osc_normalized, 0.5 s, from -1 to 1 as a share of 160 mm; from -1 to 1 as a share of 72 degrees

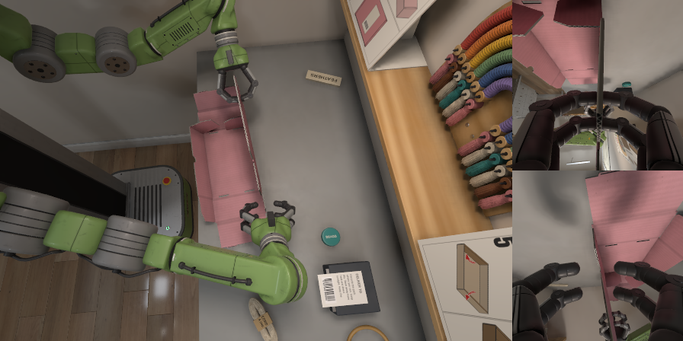R 624 -226 110, 0 68 -74, -100 6 6, 40, tips 18 -28 131, 18 28 131, -18 28 131, -18 -28 131. L 596 68 185, 8 -76 -64, 100 5 7, 0, tips 19 9 130, 18 -5 130, -18 -5 130, -18 9 129. Base. Camera 595 -369 799, 3 35 -94, 99 -14 -2

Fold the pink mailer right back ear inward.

[-0.009, 0.276, -0.433, -0.136, 0.030, -0.009, 0.36, 0.000, 0.000, 0.000, 0.000, 0.000, 0.000, 0.000, 0.000, 0.000, 0.000, 0.000, 0.000, 0.001, 0.003, 0.000, 0.000, 0.000, 0.000, 1.00, 0.000, 0.000, 0.000, 0.000, 0.000, 0.000, 0.000, 0.006, -0.002, 0.000, 0.003, 0.010, 0.000, 0.000, 0.000]
